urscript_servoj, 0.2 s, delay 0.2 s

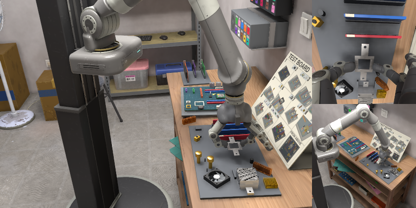R joints 12 52 -3 100 -1 31 -46, 601 -130 48, 3 1 -100, 95 32 4, 41, tips 0 -33 158, 30 113 165, 0 31 160, -30 113 166. Torso joints 879. Base. Camera 713 -1104 717, -33 83 -46, 94 34 -7
servoj([0.2092, 0.9013, -0.0443, 1.7516, -0.0163, 0.5347, -0.8024])
rq_move(186)
set_thumb([0.000, -0.033, 0.158])
set_index([0.030, 0.113, 0.165])
set_middle([0.000, 0.031, 0.160])
set_ring([-0.030, 0.113, 0.166])
set_torso([0.879])
set_base([0.000, 0.000, 0.0000])

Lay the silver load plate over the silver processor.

servoj([0.0240, 0.8150, -0.1161, 1.8872, 0.1103, 0.4696, -0.4929])
rq_move(211)
set_thumb([0.000, -0.031, 0.157])
set_index([0.030, 0.113, 0.166])
set_middle([0.000, 0.028, 0.159])
set_base([0.000, 0.000, 0.0004])
